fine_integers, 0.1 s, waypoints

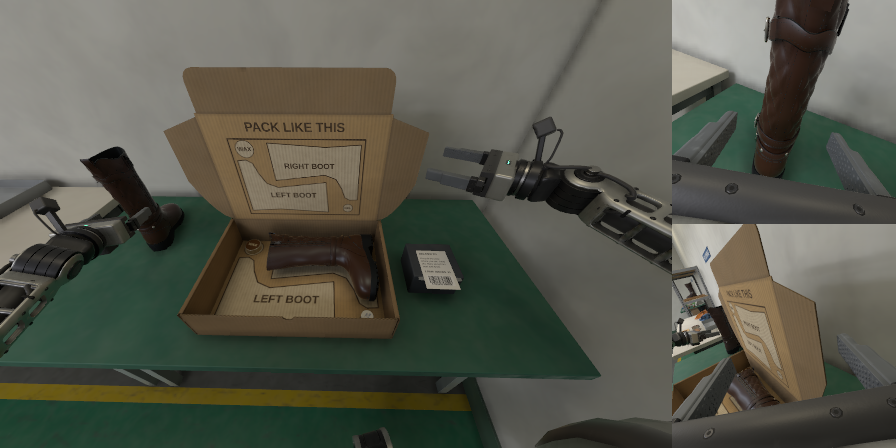R 493 -318 312, 73 68 -6, 68 -73 0, 110. L 652 417 167, 96 5 -26, 5 -100 0, 97. Base. Head -12 42. Camera 122 -17 526, 73 -15 -67, -21 -98 0
49259,-31798,31200,-18430,-7207,-17343,10980,65250,41674,16694,-24656,-576,-18910,9718,0,0,0,-2088,7331

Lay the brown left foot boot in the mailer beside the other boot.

49257,-31790,31194,-18429,-7208,-17339,10980,69080,41919,15569,-24654,-575,-18911,9718,-2,1,0,-2054,7332
